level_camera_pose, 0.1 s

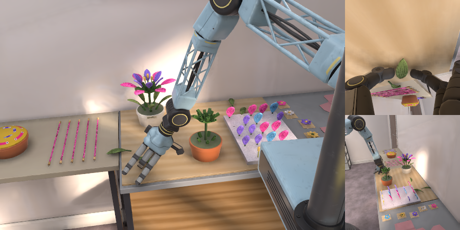R -135 848 1077, -49 86 12, -37 -8 -93, 35, tips 0 -30 157, 30 125 157, 0 28 160, -30 125 157. Camera 864, -2 51 86, 100 3 0
R466712519451586512463492407035t500500500i500500500m500500500r500500500

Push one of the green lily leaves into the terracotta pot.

R466712519451586512463492407029t500503501m500496500
